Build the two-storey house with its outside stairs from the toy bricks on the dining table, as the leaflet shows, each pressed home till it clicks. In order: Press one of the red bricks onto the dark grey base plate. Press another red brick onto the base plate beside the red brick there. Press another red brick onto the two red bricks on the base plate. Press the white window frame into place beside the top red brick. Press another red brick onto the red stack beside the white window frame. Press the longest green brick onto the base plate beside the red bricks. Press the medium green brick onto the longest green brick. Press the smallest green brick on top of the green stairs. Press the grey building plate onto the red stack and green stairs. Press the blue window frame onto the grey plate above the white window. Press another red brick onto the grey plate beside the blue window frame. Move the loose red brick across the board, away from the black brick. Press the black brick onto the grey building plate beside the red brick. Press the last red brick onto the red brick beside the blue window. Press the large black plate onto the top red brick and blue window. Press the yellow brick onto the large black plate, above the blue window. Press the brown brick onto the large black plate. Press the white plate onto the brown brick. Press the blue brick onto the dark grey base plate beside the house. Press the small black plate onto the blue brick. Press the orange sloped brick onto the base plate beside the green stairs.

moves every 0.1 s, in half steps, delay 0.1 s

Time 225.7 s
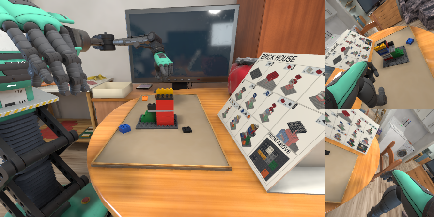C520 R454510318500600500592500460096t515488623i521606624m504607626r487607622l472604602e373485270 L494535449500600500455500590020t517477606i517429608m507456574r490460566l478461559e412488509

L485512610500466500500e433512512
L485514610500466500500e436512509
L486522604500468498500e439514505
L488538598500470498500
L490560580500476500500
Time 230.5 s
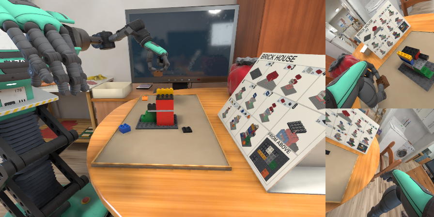C520 R454510319500600500592500460096t515488623i521606624m504607626r487607622l472604602e372484270 L493522434502600500405502530008t518469607i518438608m507455563r490457557l478459551e413484509

L508500380500476500500
L507500382500476498500
L507504382500476498500
L506512386500476498500
L505526408500480500500
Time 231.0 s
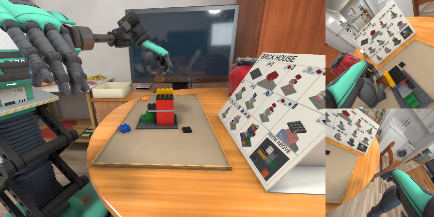C520 R454510318500600500592500460096t515488623i521606624m504607626r487607622l472604602e372484270 L495523405502600500400502509008t518469607i518438608m507455563r490457557l478459551e441482491

L502542443498488500500e541506444
L502544476
L501530494t499496498m500500499r500500499l500499500
L500512500500500500500t499498499i501506498m499500500
L498506500t499499499i501505498m500501502r500501501l501500502
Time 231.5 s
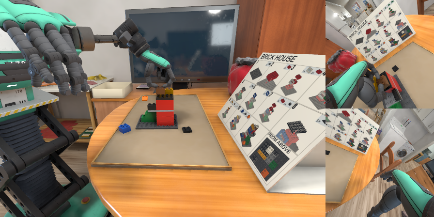C520 R454510319500600500592500460096t515488623i521606624m504607626r487607622l472604602e373484270 L496531394502600500400502501008t518469607i518438608m507455563r490457556l478458551e452484479

L498504500m500501503r500501503l501501502
Lm500501503l501501502
Lm500500502r500500502l501501502
hold
hold
hold
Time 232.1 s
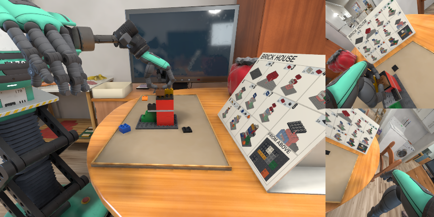C520 R454510318500600500592500460096t515488623i521606624m504607626r487607622l472604602e373484270 L495532394502600500400502501007t518470607i518438609m506456567r490458560l479460554e452484478

L500502502499506498500
L499506504499510496500
L499508504499508496500
L502508500
L503506497
L503502497
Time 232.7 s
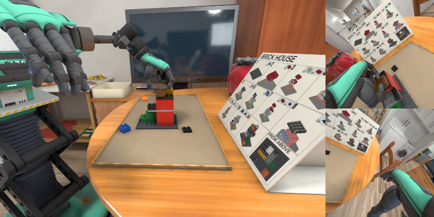C520 R454510319500600500592500460096t515488623i521606624m504607626r487607622l472604602e373484270 L496534394504600499400504506007t518470607i518439609m506456567r490458560l479460554e451485480

L502502500t499498499m500500501
L503500505i501506497
L502502500t499497498m500500499r500500499l500500499
L501502496t499496498m500500498r500500498
L500502498i502507496m500500497l500499498
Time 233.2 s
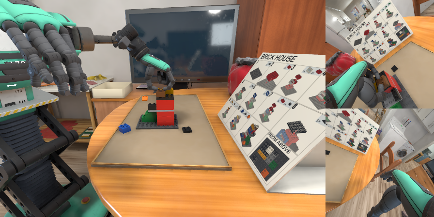C520 R454510318500600500592500460096t515488623i521606624m504607626r487607622l472604602e372484270 L496534394504600499400504506007t518470607i518439609m506456567r490458559l479460554e451485480

L500504502t499495498r500499498
L497510503500500502500m500499498r500499498l500499498
L498518500i501508496
L498526500m500499499
L500530500501500504500
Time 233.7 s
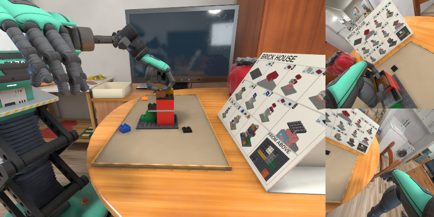C520 R454510318500600500592500460096t515488623i521606624m504607626r487607622l472604602e373484270 L496534394504600499400504506008t518470607i518438608m506455564r490457556l478458551e451486480

hold
Lt500495498i501508497
hold
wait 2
L500516502502500500500t500497499i501504499
L500510502502500499500t500500501i500501500
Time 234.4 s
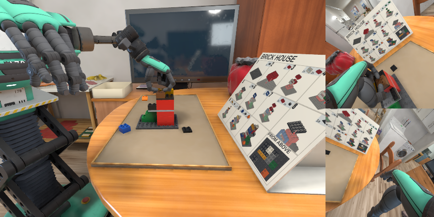C520 R454510319500600500592500460096t515488623i521606624m504607626r487607622l472604602e373484270 L496535394503600498400503506008t518469606i518438607m506455563r490457556l478458551e451486480

L500500500t500501500i500499500
L500494500t500503501i500498500
L500492500t500503500i500497500
Lt499505500i499495500m500501502r500501502l500501501
Lt499505500i499494500m500501505l501502503
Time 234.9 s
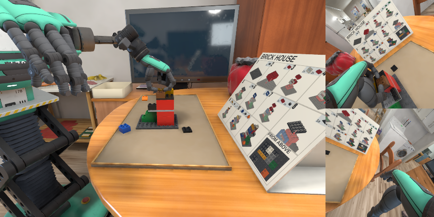C520 R454510318500600500592500460096t515488623i521606624m504607626r487607622l472604602e373484270 L496534394504600499400504506011t518472606i518435607m506455563r490457556l478458551e451486480

Lm500500506r500502506l501502505
Lm500500506r500501504l500501503
L500494500t500502500i500498500m500500505
L498482500t500501500i500499500m500501504r500500502l500500502
L500476516500492500500
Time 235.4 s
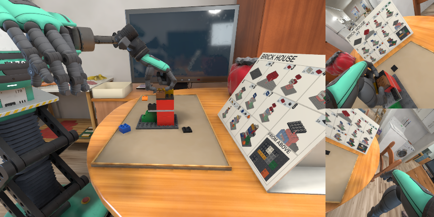C520 R454510318500600500592500460096t515488623i521606624m504607626r487607622l472604602e373484270 L496534394504600499400504506019t517477606i517429607m506456571r490459562l478461555e451486480

L504484549500478500500r500500502e484490523
L510498583500464500500m500500501r500500502l501500502e472492536
L512508606500454500500r500500502
L514514617500450500500r500500502
L513518619500448502500l500500501
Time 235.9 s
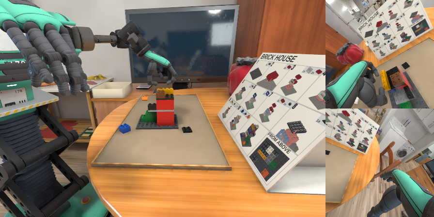C520 R454510318500600500592500460096t515488623i521606624m504607626r487607622l472604602e372484270 L497532408504600500401504484020t517478606i517429607m506456574r490459565l479461559e446484487

L513518619501446502500
L513518619501446502500
L514516617502446500500
L513518619502448500500
L514516617500448500500
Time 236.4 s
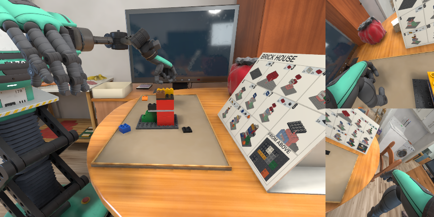C520 R454510318500600500592500460096t515488623i521606624m504607626r487607622l472604602e372484270 L501536438502600501419502441020t517478606i517429607m506456574r490459566l479461559e435486497

L513518619500446500500
L512524615500448500500
L511538610502450500500
L509558593502458500500
L508582568502470500500
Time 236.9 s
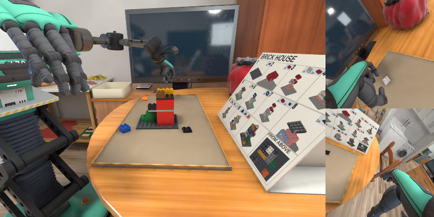C520 R454510318500600500592500460096t515488623i521606624m504607626r487607622l472604602e372484270 L504542468502600501453502412020t517478606i517429607m506456574r490459566l479461559e428486502

L505590538500484500500
L502582515
L500558502
L499534498
L500514498
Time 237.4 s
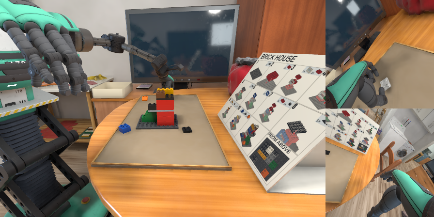C520 R454510318500600500592500460096t515488623i521606624m504607626r487607622l472604602e372484270 L505562477501600501466501406020t517478606i517429607m506456574r490459566l479461559e430489501

L500506500
hold
L500502500
hold
hold
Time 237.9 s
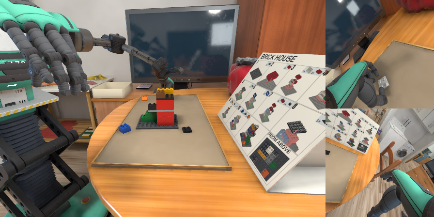C520 R454510318500600500592500460096t515488623i521606624m504607626r487607622l472604602e373484270 L505564477501600501466502406020t517478606i517429607m506456574r490459566l479461559e431489500

hold
L498506500t500495500i500505500
L498514500502498500500
L500518500i500505500
L500514500i500505500
Lt500499500i500505500e502492500
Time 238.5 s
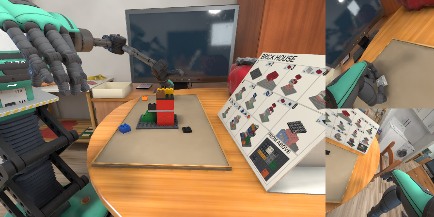C520 R454510318500600500592500460096t515488623i521606624m504607626r487607622l472604602e373484270 L505566477501600502467502406013t517473606i517433607m506456574r490459566l479461559e432490499

L498502500t501498500i501505500
Lt500497500i500504500
Lt500496500i500499500
Lt500500499i500501500
Lt501498499i501504499m500500498r500500499l500500499
Lt501496498i501506497m500500497r500500497l501500497
Li501505498m500500497
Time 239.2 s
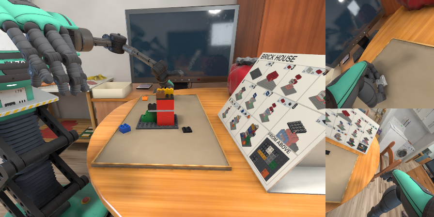C520 R454510318500600500592500460096t515488623i521606624m504607626r487607622l472604602e372484270 L505567477501600502467502406008t517471606i518438608m506456574r490459566l479461559e432489499

Lm500500497r500500497l501500497
L500482500m500500497r500500497
L500448500t500497498m500500497l500500498
L500414498m500500497r500500497l500500498
L499394496500502500500t499500499i500503498m500500497l500500498
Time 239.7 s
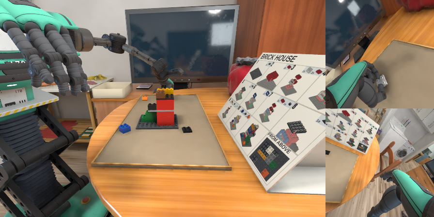C520 R454510318500600500592500460096t515488623i521606624m504607626r487607622l472604602e372484270 L505563477501600502467502406007t518469606i518438608m507456569r490460561l479461555e431488500

L497390481500508500500t499499499i500504498m500500497r499499498l500499498
L496394460500518500500i501505498m500499498
L492416432500528502500t500498499m500499498r500499498l500499499
L491444407500538502500t500497498i501505498r500499498l500499499
L486470391500546500500m500500499l500499499
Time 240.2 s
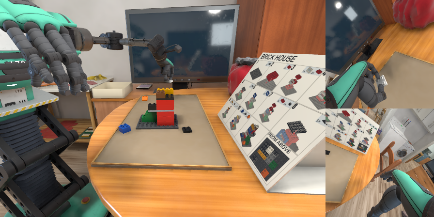C520 R454510318500600500592500460096t515488623i521606624m504607626r487607622l472604602e372484270 L505539472502600502459503409008t518470607i518438608m507456565r490459558l479460553e428485502

L486482385500550500500m500500499r500499499l500499499
L486488383500552500500i501506497r500499499
L486490383498552501500
L486490385498550501500e536494470
L486490385498550500500e537492468
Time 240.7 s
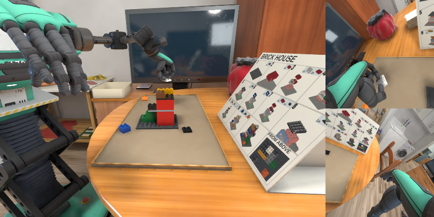C520 R454510318500600500592500460096t515488623i521606624m504607626r487607622l472604602e373484270 L501533444502600502426503433008t518470607i518438608m507455563r490457556l478458551e435485497

L488488384498550500500e540492463
L486490383498550500500
L488490385498550500500
L487490389498550500500
L488492400500544502500
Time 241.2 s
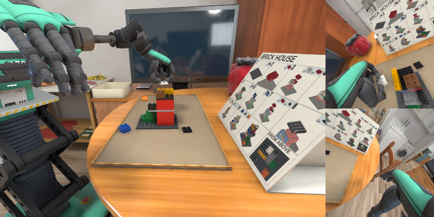C520 R454510318500600500592500460096t515488623i521606624m504607626r487607622l472604602e373484270 L498530415502600500405502470008t518470607i518438608m507455563r490457556l478458551e446484487

L490494419498536500500
L493500447498524500500
L498504477
L500508494
L500508502
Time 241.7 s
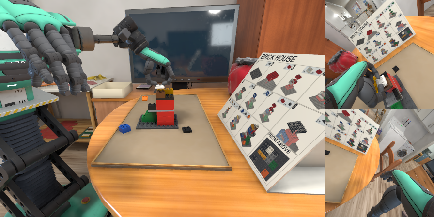C520 R454510318500600500592500460096t515488623i521606624m504607626r487607622l472604602e373484270 L495529394502600500400502502008t518470607i518438608m507455563r490457556l478458551e452484479

hold
L500502502
hold
L500500500
hold
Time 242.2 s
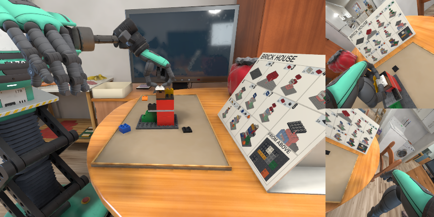C520 R454510318500600500592500460096t515488623i521606624m504607626r487607622l472604602e372484270 L495531394502600499400502501008t518470607i518438608m507455563r490457556l478458551e451485479

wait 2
L502502500500504500500e497494505
L504506501500508500500
L503508503
L500510502
L498506500500502500500
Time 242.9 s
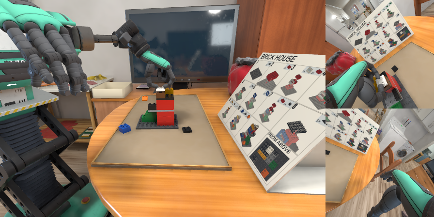C520 R454510319500600500592500460096t515488623i521606624m504607626r487607622l472604602e372484270 L496532394502600499400502505008t518470607i518438608m507455563r490457556l478458551e451484480

L496502499
L499500498
L501500496
L502500499
L503500503
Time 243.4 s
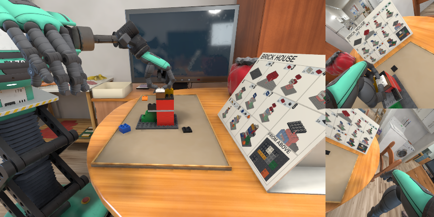C520 R454510319500600500592500460096t515488623i521606624m504607626r487607622l472604602e372484270 L496532394502600499400502506008t518470607i518438608m507455563r490457556l478458551e451485480

L503500505
L499502506
L495502503t498497498
L494502499
L499502498
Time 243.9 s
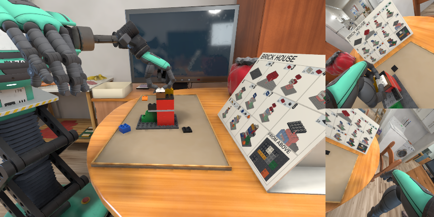C520 R454510318500600500592500460096t515488623i521606624m504607626r487607622l472604602e372484270 L496532394502600499400502506008t518469607i518438608m507455563r490457556l478458551e451485480

L502502499
L502510500500500502500
L502518500
L502524500499500504500
L502530500
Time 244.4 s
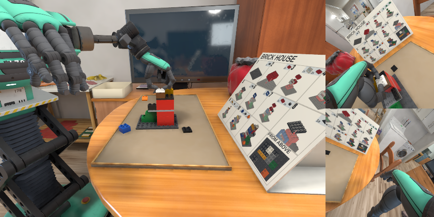C520 R454509319500600500592500460096t515488623i521606624m504607626r487607622l472604602e372484270 L496533394502600499400502505008t518469606i518438607m507455563r490457556l478458551e451485480

hold
Lt500497499
L502524500
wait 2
L502516500502500500500t500498500i501503500
L502508500t499500500i500501500
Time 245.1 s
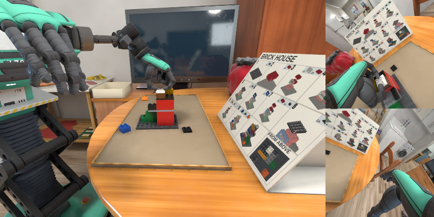C520 R454510319500600500592500460096t515488623i521606624m504607626r487607622l472604602e372484270 L496534394501600498400502505008t518469605i518437607m507455563r490457556l478458551e451485480

L502500500502500499500t500501500i500499500
L500492500t500502500i500498500
L500490500t500503501i500497500
Lt499503500i499497500
L500498500t499505500i499495500m500501504r500501502l501502502
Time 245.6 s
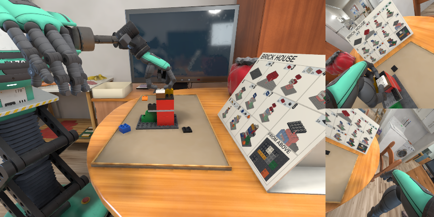C520 R454510318500600500592500460096t515488623i521606624m504607626r487607622l472604602e372484270 L496533394502600499400502505012t518472606i518435607m507455563r490457556l478458551e451485480

Li499495501m500502507r500502506l501503503
Lm500501507l500502505
L500494500t500502501i500498501m500500506
L500480500m500499504r500500502l500500503
L484476496500510500500i500499500r500500502
